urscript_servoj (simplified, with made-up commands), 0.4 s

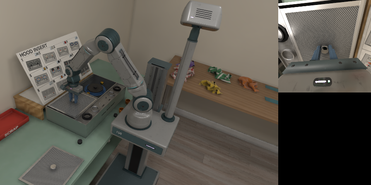R joints 66 31 -23 117 19 36 -102, 105 -442 968, 0 0 -100, 1 -100 0, 27. Torso joints 593. Base. Camera 989 264 1834, -79 -25 -56, -40 90 16
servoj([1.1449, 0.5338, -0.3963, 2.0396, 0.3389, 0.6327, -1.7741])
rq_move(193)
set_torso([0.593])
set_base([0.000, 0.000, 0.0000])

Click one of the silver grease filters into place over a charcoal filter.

servoj([1.1498, 0.5453, -0.3897, 2.0411, 0.3451, 0.6192, -1.7784])
rq_move(255)
set_base([0.000, 0.000, -0.0003])
